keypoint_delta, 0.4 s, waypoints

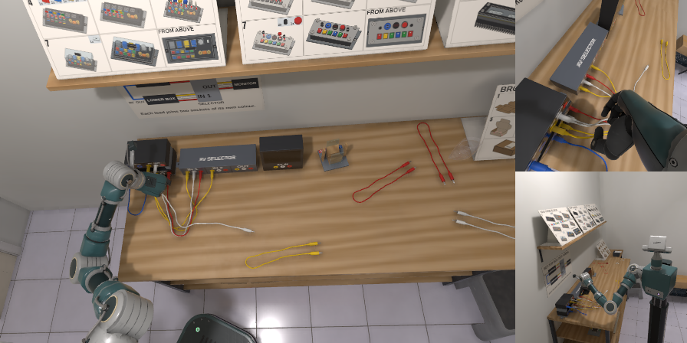R -485 1133 492, -39 88 26, 91 41 -3, 11, tips 17 28 106, 17 65 108, 6 43 74, -10 40 66, -21 39 60. Base. Camera 1276, -9 91 42, 100 10 0

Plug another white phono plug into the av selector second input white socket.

R542518457552510538555507510t499500500i500500500m500500499r500500500l500500500 B500500500
